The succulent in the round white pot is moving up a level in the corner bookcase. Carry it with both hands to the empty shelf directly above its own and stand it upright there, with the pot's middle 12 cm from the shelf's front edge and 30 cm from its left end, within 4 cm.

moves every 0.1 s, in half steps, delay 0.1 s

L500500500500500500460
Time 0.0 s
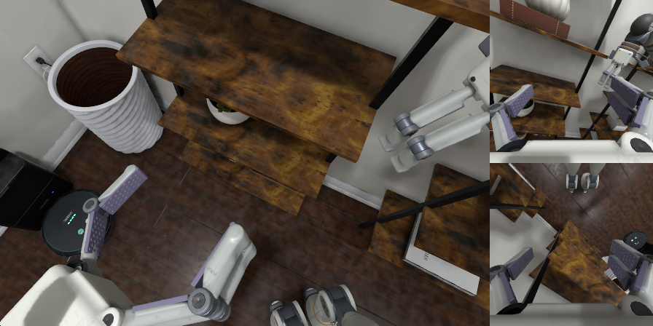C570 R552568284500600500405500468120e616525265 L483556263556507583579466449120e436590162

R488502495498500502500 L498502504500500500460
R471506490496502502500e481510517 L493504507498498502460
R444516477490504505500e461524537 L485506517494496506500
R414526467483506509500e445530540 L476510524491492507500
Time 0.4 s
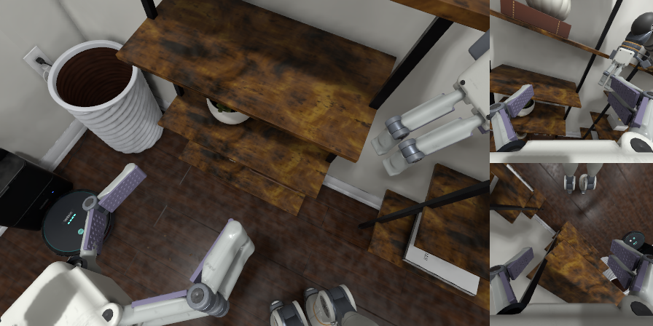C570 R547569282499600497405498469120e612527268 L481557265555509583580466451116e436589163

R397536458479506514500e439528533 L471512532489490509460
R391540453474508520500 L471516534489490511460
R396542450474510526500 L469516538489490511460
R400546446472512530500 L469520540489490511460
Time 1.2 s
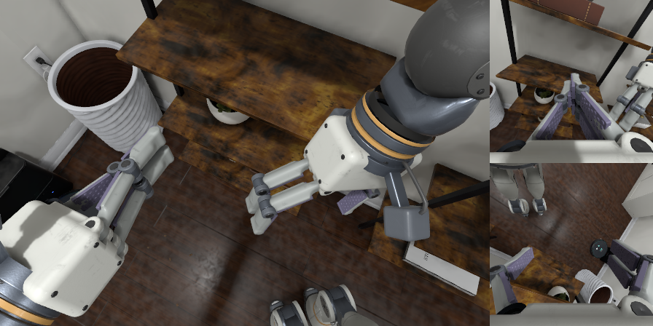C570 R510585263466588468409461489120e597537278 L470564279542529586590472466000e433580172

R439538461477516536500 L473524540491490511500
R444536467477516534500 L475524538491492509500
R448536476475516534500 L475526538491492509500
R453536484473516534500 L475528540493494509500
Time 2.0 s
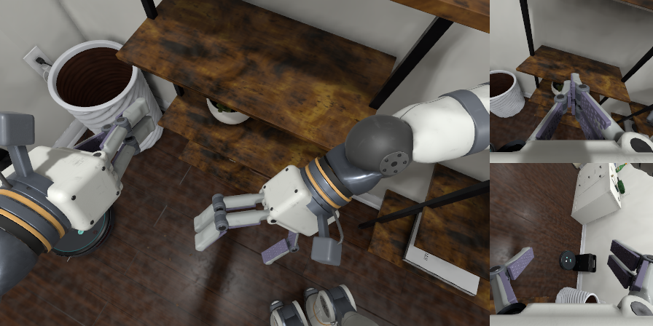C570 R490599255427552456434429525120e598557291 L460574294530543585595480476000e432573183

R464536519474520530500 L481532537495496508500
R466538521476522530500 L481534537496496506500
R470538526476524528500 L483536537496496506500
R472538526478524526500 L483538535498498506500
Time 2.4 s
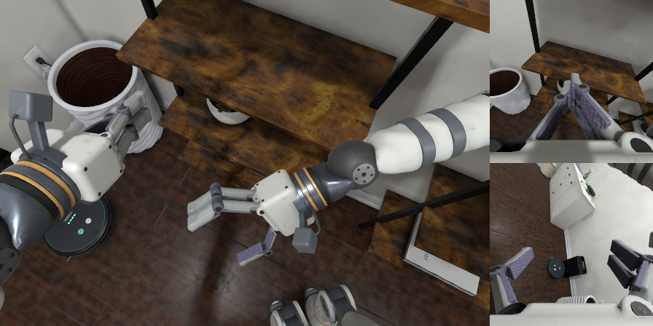C570 R483606259413529460454424545120e598576296 L457581302527547584596484479000e432571189

R474540530478528524500 L483540535497498508500
R476538530478530522500 L485540535498498506500
R477538534478532520500 L487542533498498506500
R481538537480532519500 L485544533498498506500
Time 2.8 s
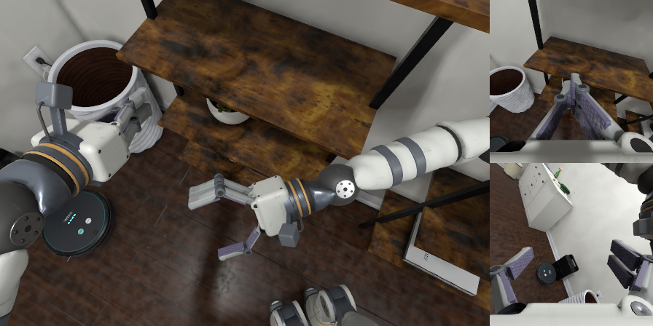C570 R478613265404510475475427563120e598596295 L454589309524549584597487480000e432571194

R485542541481534517500e500588478 L485546531498498506500
R486542545481536515500e498580474 L485548531e502512528
R490540547481536513500 L488548529500500504500e502514528
R494542552483538511500 L488548529500500506500e502514526
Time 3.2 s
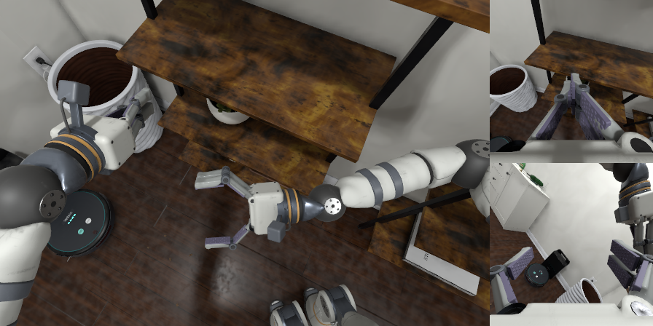C570 R475621274400498497499434575120e598613291 L451598315522551583598490480000e433572200

R498544556483538507500 L488548529
R499544558482538505500 L488550527500498506500
R501542558482540503500 L488550527
R505544561482540503500 L488552525502500504500
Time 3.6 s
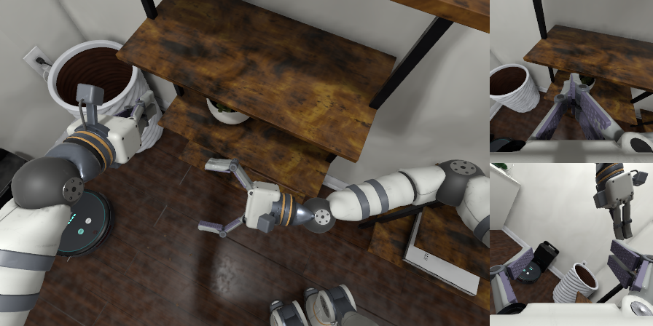C570 R475629285403496523521444580120e597623285 L449608320520552583598493481000e433575205

R507542561484540501500 L488550525502500504500
R511540563484540499500 L488550525502500506500
R512536555484536497500 L490546523
R510532547486530497500 L491540517502498504500
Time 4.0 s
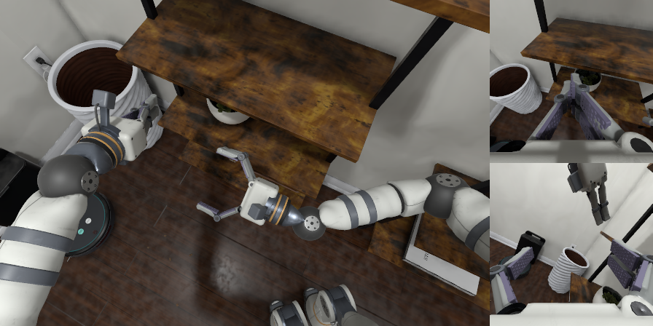C570 R477637296412500547542453578120e594628281 L447617325519552583598496480000e434578210

R505522533490522497500 L493528513
R504514522494514498500 L495518508
R503506512496508498500 L498510504
L500504502
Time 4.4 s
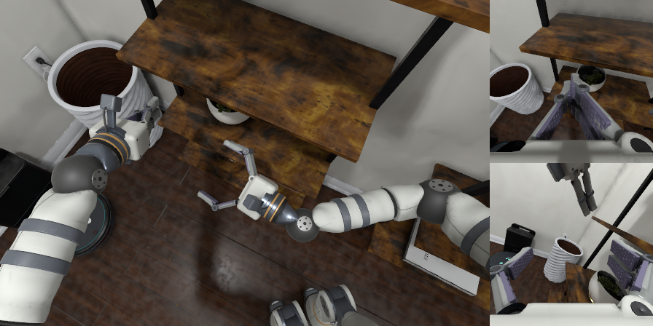C570 R478641301417504556549456575120e592629280 L446622327518552584598498481000e435580212

R500500500
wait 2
R500502500 L500502500
R500514498498500500500e500510504 L500516500498500500500e498514502
R500532498e497524510 L500536500e494530504
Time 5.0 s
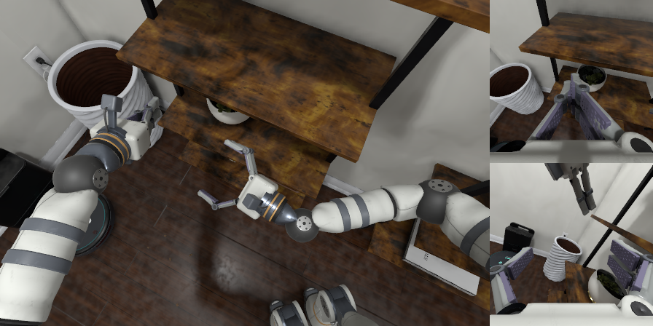C570 R478641302418504557550456575120e592629280 L446622327518552584598498481000e435581213

R500548498498500500500e497542518 L500554498e490548503
R500554500e496550520 L500556500498500500500e488554501
R500560500500500500500e497554518 L498558500e490556501
R500550500e497552516 L500548500e492552499
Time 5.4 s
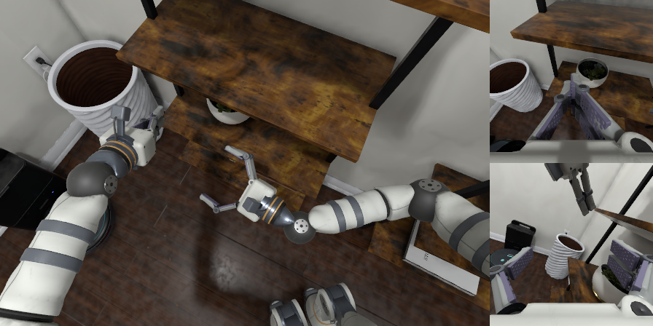C570 R478651301418505557549457576120e591639283 L446633327518554583598497481000e433591213

R500546500e497550514 L500546500e492550499
R500542500e497548514 L500540500e492548497
R500542500e497546512 L500540500502500500500e494546498
R500538502e497544510 L500538500e494544498
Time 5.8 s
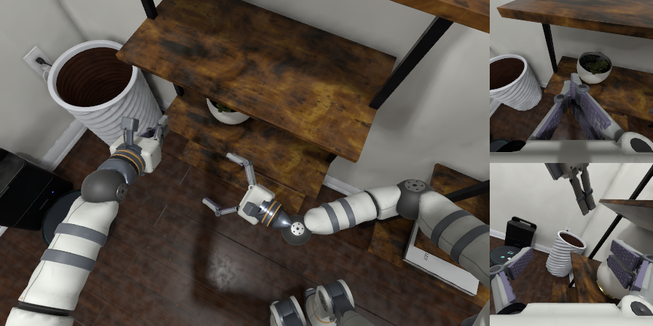C570 R478661301418505556549457576120e590648285 L446642327517554583598497481000e431600213

R500538502e497542510 L500538502e496542500
R500540502502500500500e497542510 L500540502e496544500
R500542500e497542508 L500542500502500500500e496544500
R500540500e497540508 L500540500e496542498
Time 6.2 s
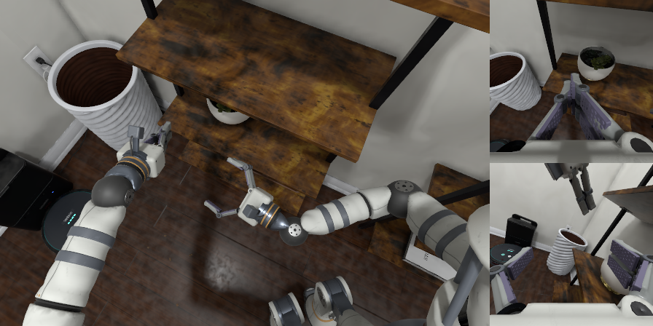C570 R478669301418505557549457576120e590657287 L446650327517553583598497481000e431609213

R500538502e495538510 L500536500e496538500
R500532502e495534514 L502528500e496538500
R500520502502500500500e495522512 L502518500502502500500e498526498
R498504500e495506508 L500504500
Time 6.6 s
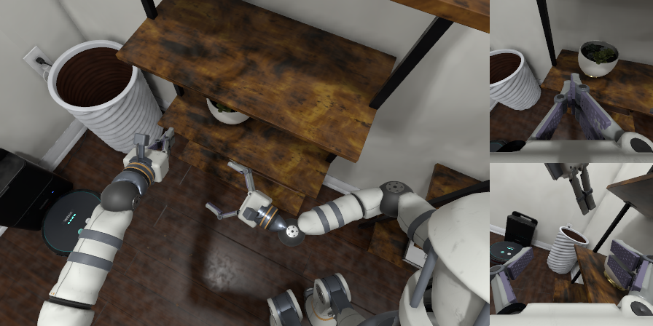C570 R478676301418505557549457575120e589663289 L446657327517552583598498481000e430616213

Re498498502
hold
hold
hold
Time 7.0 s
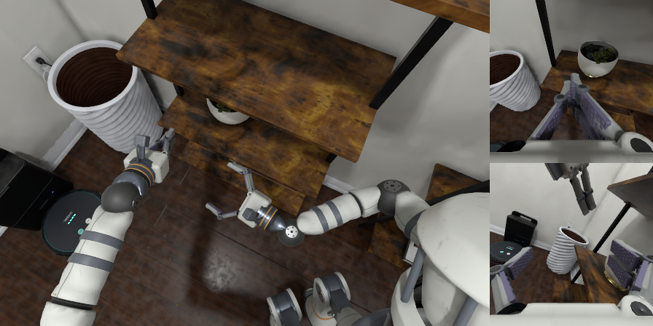C570 R478675302418504557549456575120e589663290 L446656327518552584598498480000e430615213

R507506513496502500500 L501510508500498500500
R516512531490506497500 L503520516
R531522563482512495500 L505540533504496500500
R543528586475518490500 L508554545506496500500
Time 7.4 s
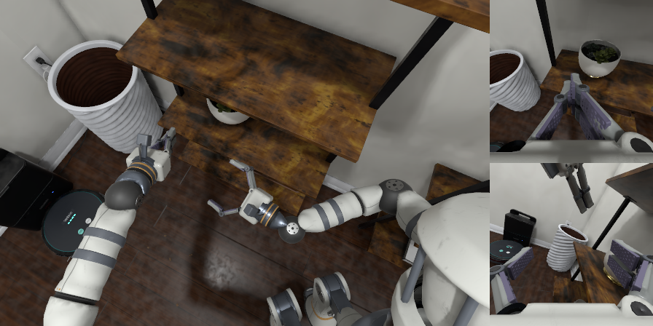C570 R481677307420509559552460576120e591662291 L446660330517551584598498482000e431616216

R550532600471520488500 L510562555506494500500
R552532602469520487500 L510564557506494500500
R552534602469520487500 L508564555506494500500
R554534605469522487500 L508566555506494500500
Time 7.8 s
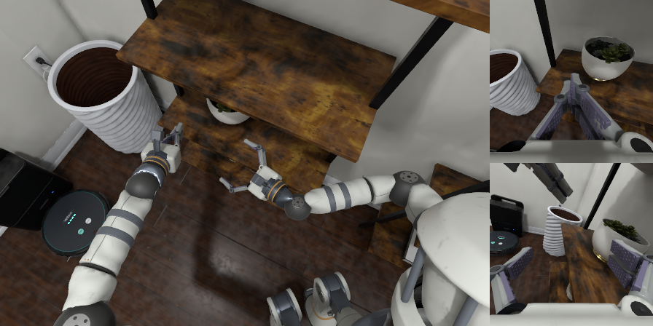C570 R491684327430527565559471575120e598657295 L449672341514548587599499485000e435621228

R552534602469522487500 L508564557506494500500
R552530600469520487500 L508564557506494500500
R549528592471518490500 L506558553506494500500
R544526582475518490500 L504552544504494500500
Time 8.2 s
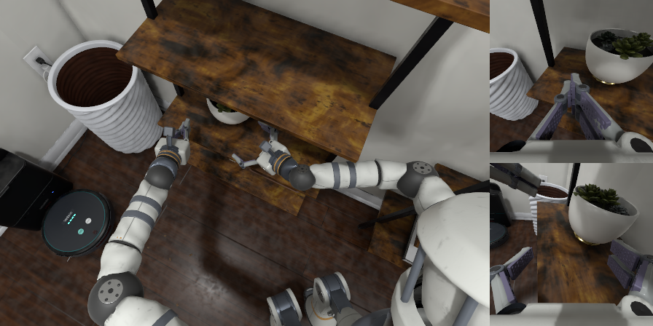C570 R501690347441546567567481572120e600650299 L451684351511545589599499488000e442632238

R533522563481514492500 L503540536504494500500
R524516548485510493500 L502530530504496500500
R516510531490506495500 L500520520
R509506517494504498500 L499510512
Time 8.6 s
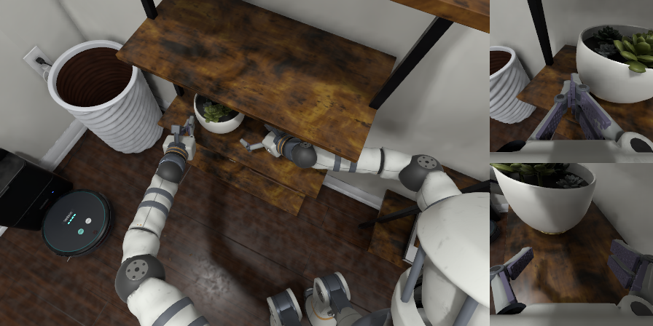C570 R506693357448556565571486569120e599646300 L451691357509543590600500490000e448637244

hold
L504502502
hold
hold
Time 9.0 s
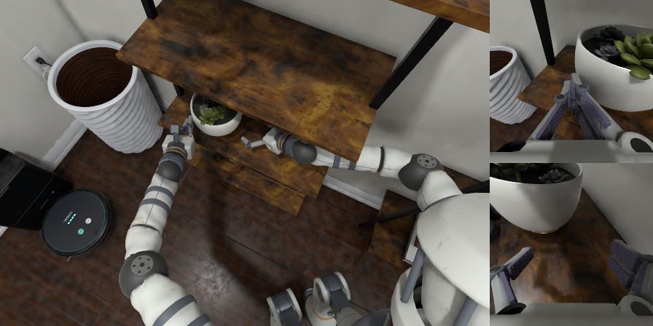C570 R506694358449556565572487568120e598645301 L450691357508543590600500491000e448637245

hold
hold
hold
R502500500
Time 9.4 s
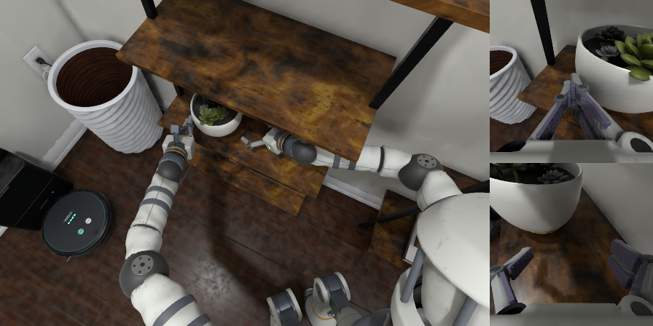C570 R506694358449556565572487568120e598645301 L451691358508542590600500491000e449637245

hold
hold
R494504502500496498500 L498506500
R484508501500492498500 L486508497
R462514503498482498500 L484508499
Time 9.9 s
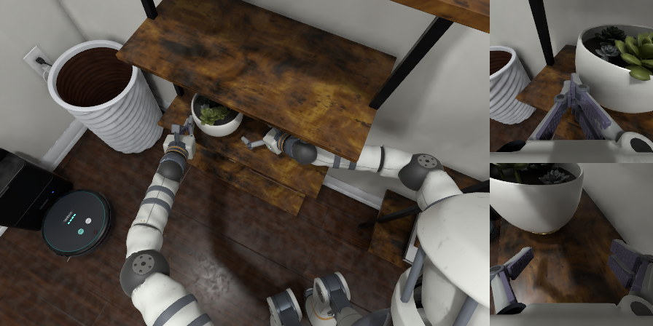C570 R506694358448557564571486569120e597645301 L450692358509543590600500491000e449636246

R442518503498474498500 L490508499
R427514506498470500500 L498510502
R427508508498474500500 L502510502500502500500
R441500509 L506506502
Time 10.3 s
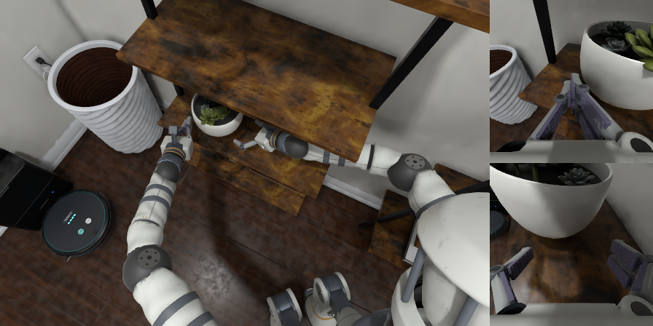C570 R494697359439558554558487580120e585642299 L449694358509543590600500491000e451635248

R459496509502494500500 L510502503
R472498502 L516502503
R476498498 L520502504
R486500495 L520500502500502500500
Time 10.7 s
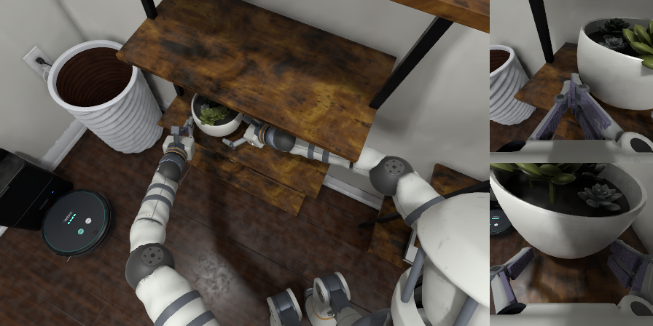C570 R487697360437558551554486583120e577641296 L451694358509543590599500490000e451637248

R495500490 L518500497500508500500
R506500480498496498500 L527498490500516500500
R514500473498494498500 L533498483498524500500
R525502466498492496500 L542498477498532500500
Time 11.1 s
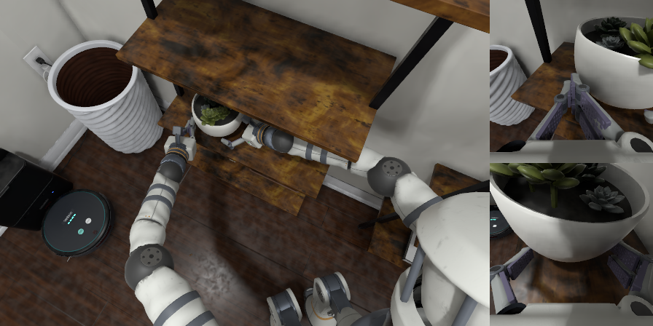C570 R488697359438559552555487582120e580641298 L452694357513543589599500486000e450633248

R529502462498492496500 L546496476496538502500
R531500460496492496500 L548496474496540502500
R529500460496492496500 L548496474494538502500
R529500460496490496500 L546496474494538502500
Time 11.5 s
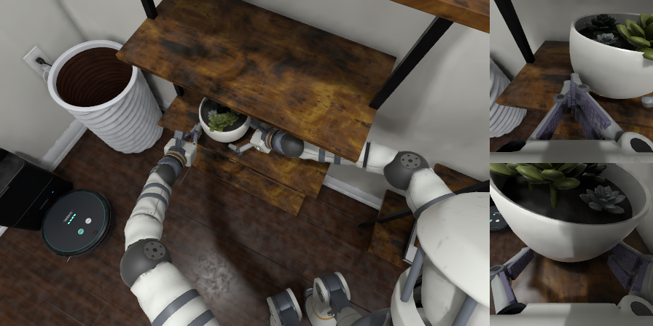C570 R495697354438560550554486583120e591641301 L458694352532545583593500464000e452628250

R529502460498490496500 L548496474492540503500
R529502462498490496500 L548496474492540503500
R529500462496490496500 L550496474492540503500
R525500464496490496500 L546494478494536504500
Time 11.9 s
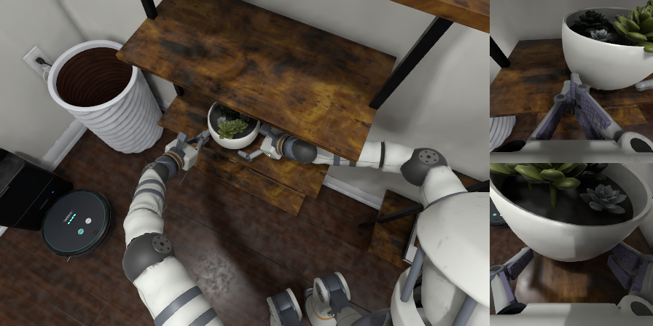C570 R502697348438562548551486585120e601640302 L465694346549550572583500444000e454626253

R521500466496490496500 L544496479494532504500
R514500471498490496500 L537496485496526504500
R510500475498490496500 L533496489496520504500
R504502480 L527496494498514502500
